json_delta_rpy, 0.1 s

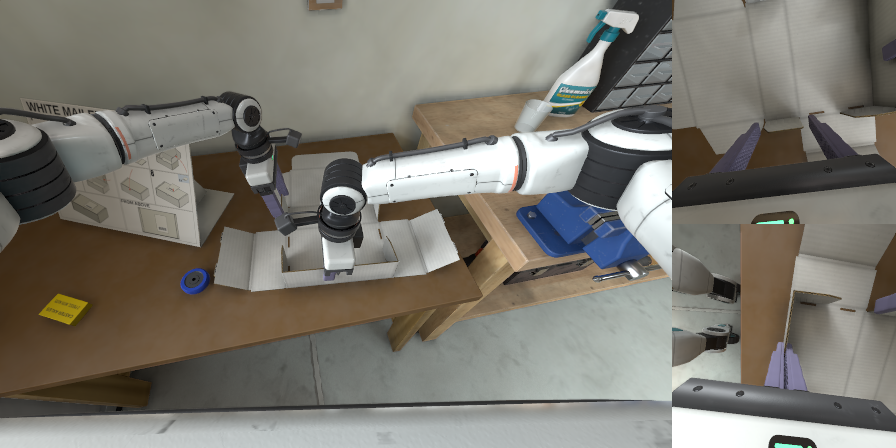R 402 8 56, 0 10 -99, 100 8 1, 2. L 592 124 61, 1 -14 -99, -100 -8 1, 90. Base. Head -1 53. Camera 143 -2 572, 60 -1 -80, -2 -100 0

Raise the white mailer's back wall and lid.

{"right": {"grip": 0.00}, "left": {"position": {"x": -5.0, "y": -0.4, "z": -4.7}}}
